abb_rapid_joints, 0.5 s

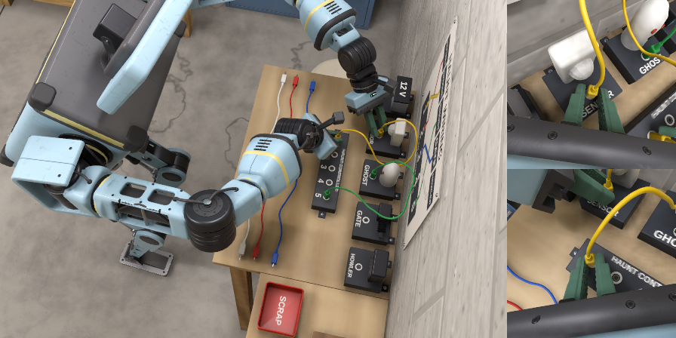R joints 134 12 -110 89 75 -40 44, 610 78 48, 45 46 -76, 71 -70 0, 12. L joints 125 32 -100 74 98 -44 -5, 714 131 48, 45 -45 -77, -70 -71 0, 19. Torso joints 346. Base. Camera 599 -683 1412, -11 42 -90, 97 23 -2
T_ROB_R: MoveAbsJ [133.6,11.9,-109.7,88.9,75.0,-40.0,43.5], vmax, fine, tool0;
T_ROB_R: g_MoveTo 11.8;
T_ROB_L: MoveAbsJ [124.9,32.4,-99.6,74.5,98.2,-43.6,-4.7], vmax, fine, tool0;
T_ROB_L: g_MoveTo 18.7;
Set_torso [345.6];
Set_base [0.0,0.0,0.0];

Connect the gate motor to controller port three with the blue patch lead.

T_ROB_R: MoveAbsJ [134.8,13.4,-109.2,91.3,75.2,-40.8,44.1], vmax, fine, tool0;
T_ROB_R: g_MoveTo 26.8;
T_ROB_L: MoveAbsJ [126.0,34.0,-99.4,76.6,98.0,-44.4,-3.9], vmax, fine, tool0;
T_ROB_L: g_MoveTo 18.8;
Set_base [0.0,0.1,0.0];
